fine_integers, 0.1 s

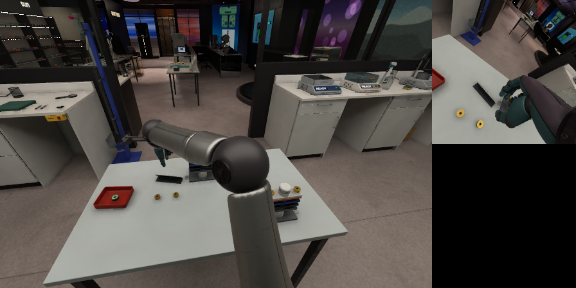R 660 196 200, 0 0 -100, 99 -11 0, 32, tips 15 23 124, 24 71 126, 6 71 125, -10 41 66, -21 39 59. Base. Camera 28 132 672, 81 -22 -54, -26 -97 0
66021,19619,19988,23344,20951,-10,3234,1469,2335,12412,2404,7050,12557,599,7087,12501,-1020,4056,6593,-2098,3939,5941,0,0,0

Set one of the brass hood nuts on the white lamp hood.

64034,24629,17799,23344,20979,-22,3393,1455,2258,12422,2415,7085,12562,596,7122,12510,-1028,4057,6523,-2131,3944,5883,-4,-5,0
